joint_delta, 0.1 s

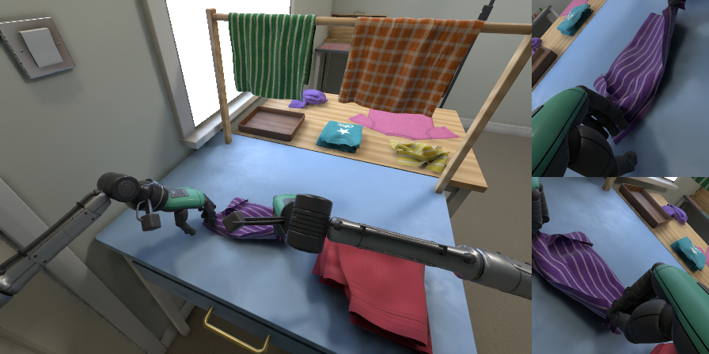R joints 68 31 -79 117 24 -83 76, 477 16 854, 10 6 -99, 99 12 10, 0, tips 15 46 123, 22 50 126, 5 49 126, -13 47 122, -28 49 109. L joints 26 48 -21 103 69 -63 -24, 514 219 803, 2 -7 -100, -69 72 -6, 29, tips 15 -25 124, 21 -68 125, 3 -68 125, -12 -69 121, -28 -71 109. Torso joints 222. Base. Head 6 32. Camera 155 9 1282, 76 8 -64, 10 -100 -1

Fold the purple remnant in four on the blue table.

Rt505534478i496475487m500487492r500501500l500500500 L523483486481490495499501t500500500i500500500m500500501r500500500l501499500 B500500500 E500500
